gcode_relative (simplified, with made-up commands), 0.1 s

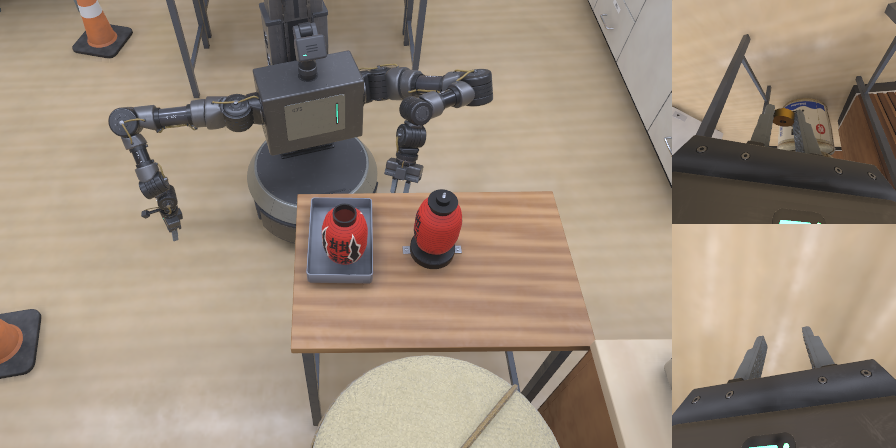R 161 -607 210, 3 -14 -99, -97 -25 0, 50. L 525 169 589, 43 -29 -85, 63 78 6, 27. Base. Camera 1564 -316 2032, -56 15 -81, 28 96 -1

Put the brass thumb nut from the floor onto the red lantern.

T2 G91 G1 X-0.9 Y0.3 Z10.3 A-0.3 B0.4 C1.3 S0.6
